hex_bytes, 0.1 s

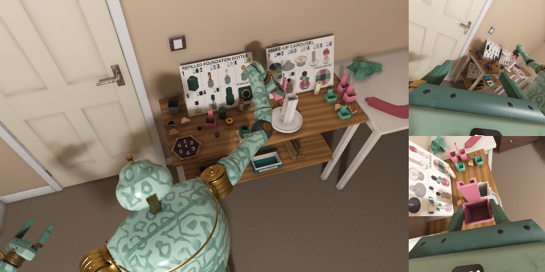R 326 1068 1063, 68 72 14, 21 -1 -98, 56. L -676 1075 394, 35 7 93, 90 -31 -31, 110. Base. Camera 1338, -4 80 59, 100 5 0

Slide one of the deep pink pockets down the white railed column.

8218308327EB802814953800800800800800800000800800800
